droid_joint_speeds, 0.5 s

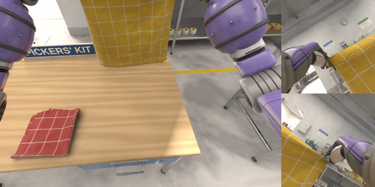R joints 76 27 -31 85 11 -45 32, 734 -189 1252, 77 4 -63, 63 4 77, 0, tips 16 39 125, 22 50 125, 8 48 124, -13 47 122. L joints 77 28 -29 82 26 -38 19, 738 187 1260, 77 -15 -62, -60 12 -79, 0, tips 14 -45 125, 22 -52 126, 4 -47 125, -13 -47 122. Torso joints 496. Base. Head -5 52. Camera 124 -6 1382, 61 -5 -79, -9 -100 0

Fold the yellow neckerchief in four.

[0.03, -0.04, 0.01, -0.07, -0.05, 0.03, 0.01, 1.00, 0.000, 0.000, 0.000, 0.000, 0.000, 0.000, 0.000, 0.000, 0.000, 0.000, 0.000, 0.000, 0.04, -0.03, -0.01, -0.07, -0.01, 0.02, -0.01, 0.99, 0.000, 0.000, 0.000, 0.000, 0.000, 0.000, 0.000, 0.000, 0.000, 0.000, 0.000, 0.000, 0.000, 0.000, 0.000, 0.000, 0.00, 0.00]
